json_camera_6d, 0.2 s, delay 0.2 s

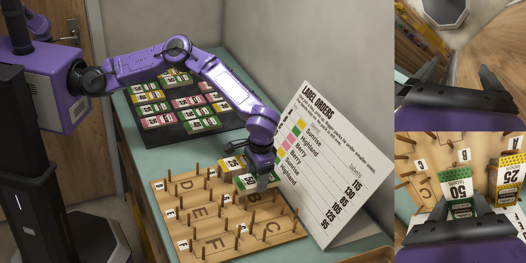R 171 141 1256, 0 79 61, -33 -58 75, 57. L -593 -237 1758, 0 79 61, -84 -34 43, 94. Base. Camera 1831, 0 -79 -62
{"right": {"position": [0.171, 0.141, 1.256], "rotation": [-0.943, 0.204, -0.262, -0.332, -0.575, 0.748], "gripper": 0.057}, "left": {"position": [-0.593, -0.237, 1.758], "rotation": [-0.548, 0.514, -0.660, -0.837, -0.337, 0.432], "gripper": 0.094}, "base": [0.000, 0.000, 0.000]}

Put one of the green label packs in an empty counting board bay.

{"right": {"position": [0.171, 0.172, 1.280], "rotation": [-0.943, 0.204, -0.261, -0.332, -0.575, 0.748], "gripper": 0.047}, "left": {"position": [-0.593, -0.237, 1.758], "rotation": [-0.548, 0.514, -0.660, -0.837, -0.337, 0.432], "gripper": 0.094}, "base": [0.000, 0.000, 0.000]}
